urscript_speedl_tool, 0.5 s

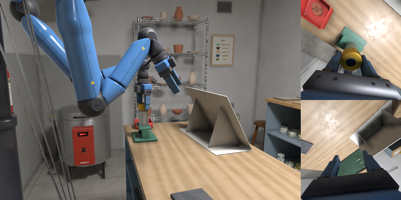R 106 99 913, 52 84 13, 20 -27 94, 70. L -39 237 1191, 0 100 0, 59 0 -81, 59. Base. Camera 414, 0 17 99, 100 1 0

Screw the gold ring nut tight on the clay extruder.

speedl(in_tool([0.000, 0.000, 0.000, 0.00, 0.00, 0.00]), a=5) # right
rq_move(64) # right
speedl(in_tool([0.001, 0.001, 0.001, 0.00, 0.00, -1.30]), a=5) # left
rq_move(69) # left
set_base([0.000, 0.000, 0.000])
